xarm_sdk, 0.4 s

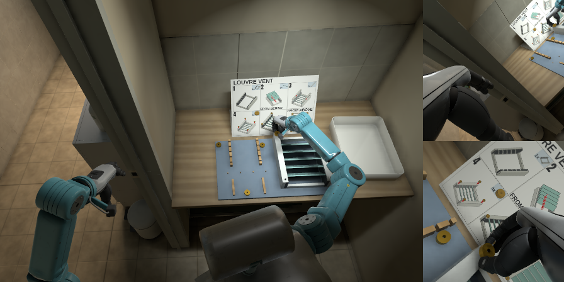R 570 -521 95, 0 0 -100, 99 -16 0, 20, tips 15 28 125, 21 66 126, 4 62 126. L 434 217 509, 0 0 -100, -82 57 0, 96, tips 15 12 123, 21 -106 124, 4 -106 125. Base. Camera 1 135 1216, 51 -26 -82, -51 -86 -4
right.set_servo_cartesian([570.1, -521.1, 94.5, 179.7, 0.0, 80.7])
right.set_gripper_position(181)
right.move_thumb(15.2, 28.4, 124.9)
right.move_index(20.9, 65.7, 126.0)
right.move_middle(4.1, 62.0, 125.6)
left.set_servo_cartesian([434.1, 217.2, 508.8, 180.0, -0.2, -125.0])
left.set_gripper_position(850)
left.move_thumb(15.2, 12.0, 123.1)
left.move_index(21.2, -105.7, 124.2)
left.move_middle(4.1, -106.2, 125.3)
base.move(0.0, 0.0, 0.0)

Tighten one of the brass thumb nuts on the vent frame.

right.set_servo_cartesian([570.2, -521.0, 94.2, 179.6, 0.0, 80.7])
right.set_gripper_position(13)
right.move_thumb(18.1, 57.9, 113.5)
right.move_index(19.9, 46.1, 118.7)
right.move_middle(4.0, 53.6, 121.8)
left.set_servo_cartesian([434.2, 217.2, 508.7, 180.0, -0.2, -125.0])
base.move(-0.1, 0.0, 0.0)
